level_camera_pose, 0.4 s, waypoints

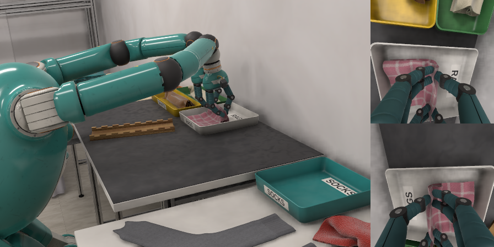R 92 443 1513, 16 98 6, -92 17 -36, 0, tips 0 -10 146, 12 7 147, -12 5 147. L 55 441 1610, 17 98 7, 92 -18 36, 0, tips 0 12 146, 12 -4 147, -12 -5 147. Base. Camera 498, -2 30 95, 100 8 0
R523611628516598506408517464000t500500500i500500500m500500500 L514610653517598507592482536000t500500500i500500500m500500500 B500500500

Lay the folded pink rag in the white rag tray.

R528615630517598506408518464000t500519491i500486494m500485493 L519615654517598507592482536000t500482491i500514493m500514493
